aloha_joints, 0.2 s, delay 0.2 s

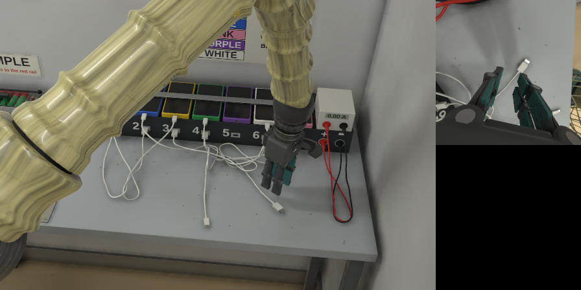R joints 126 26 -5 97 -16 -28 96, 726 -464 61, 2 7 -100, -97 26 0, 31. Torso joints 725. Base. Camera -232 -666 974, 72 27 -64, 37 -93 3
[2.206, 0.457, -0.080, 1.690, -0.286, -0.482, 1.668, 0.28, 0.725, 0.000, 0.000, 0.000]

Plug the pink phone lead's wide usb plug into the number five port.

[2.210, 0.407, -0.140, 1.754, -0.196, -0.403, 1.890, 0.28, 0.724, 0.000, 0.000, 0.000]
